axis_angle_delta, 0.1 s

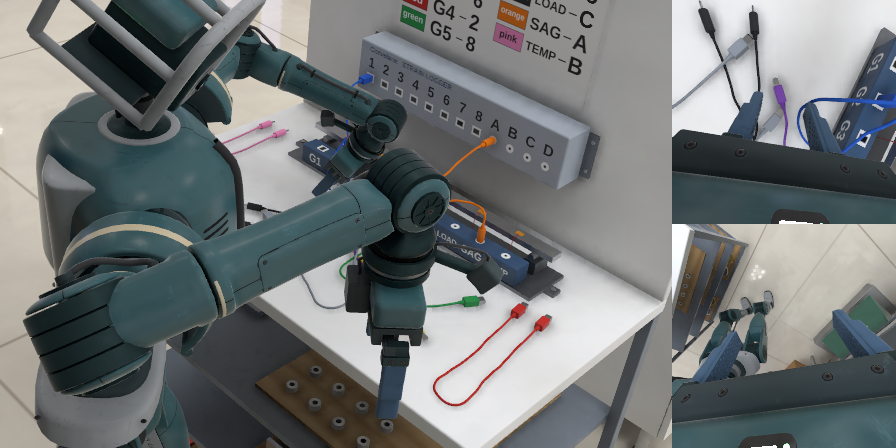R 312 -366 412, 0 0 -100, 0 -100 0, 110. L 318 504 75, -43 29 -85, 53 85 2, 50. Base. Camera 171 -1109 1090, 9 82 -56, 100 -5 8

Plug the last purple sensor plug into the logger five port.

right position: 0.0 0.0 0.0
left position: -0.5 0.5 -1.1; rotation: -0.04 -0.10 0.99 13.8
base: 0.0 0.0 0.0
